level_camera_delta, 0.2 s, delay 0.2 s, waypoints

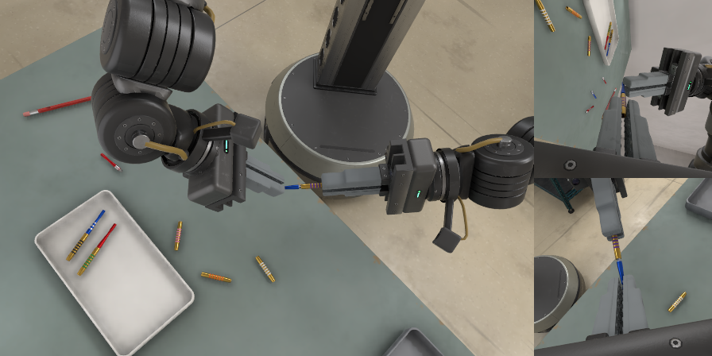R 66 500 223, 75 66 -2, 1 -5 -100, 3. L 142 494 224, -97 25 -3, -25 -96 13, 6. Camera 636, 10 90 42, 99 -11 0

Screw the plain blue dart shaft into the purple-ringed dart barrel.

R500500500500500500497 L500500500493503500495
